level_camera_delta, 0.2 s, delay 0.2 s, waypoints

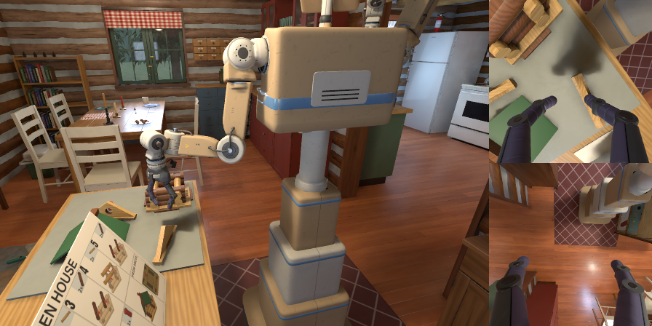R 560 91 1317, 0 100 0, -97 0 -24, 126, tips 0 -74 146, 0 74 147. L -295 511 819, 0 100 1, 90 1 -43, 43, tips 0 30 146, 0 -29 146. Base. Camera 635, 0 40 92, 100 1 0

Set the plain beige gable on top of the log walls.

R499500500500500500500i500500500 L512504450499471499501t500500500i500500500 B500499500
